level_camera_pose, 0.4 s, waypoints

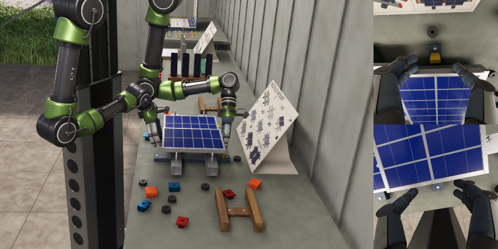R -82 740 1509, 32 95 2, -8 4 -100, 70, tips 0 -45 146, 12 43 147, -12 43 147. L 195 742 1518, 0 100 0, -8 0 -100, 70, tips 0 44 146, 12 -43 147, -12 -43 146. Base. Camera 845, 2 41 91, 100 -5 0
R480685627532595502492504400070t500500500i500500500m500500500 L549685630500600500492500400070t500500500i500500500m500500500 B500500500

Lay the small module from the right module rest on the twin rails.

R482691627534594501491505401056t500503500i500494499 L547693630499600500491500400070
